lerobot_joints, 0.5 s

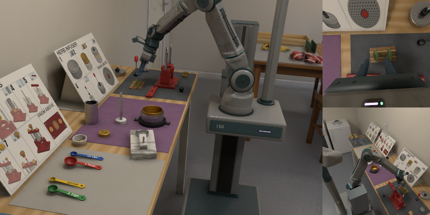R joints 80 23 -36 112 -142 -36 -54, -86 -501 87, 2 -35 -94, -100 -5 0, 43. Torso joints 465. Base. Camera 1668 -102 651, -91 -14 -39, -17 98 4
{"j1.pos": 80.3, "j2.pos": 22.8, "j3.pos": -35.6, "j4.pos": 112.0, "j5.pos": -141.7, "j6.pos": -35.9, "j7.pos": -53.5, "grip.pos": 39, "t1.pos": 465.2, "forward.pos": 0.0, "left.pos": 0.0, "turn_left.pos": 0.0}

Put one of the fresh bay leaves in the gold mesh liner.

{"j1.pos": 84.9, "j2.pos": 26.0, "j3.pos": -29.9, "j4.pos": 113.9, "j5.pos": -133.0, "j6.pos": -29.4, "j7.pos": -61.8, "grip.pos": 35, "t1.pos": 465.2, "forward.pos": -0.1, "left.pos": 0.0, "turn_left.pos": 0.0}
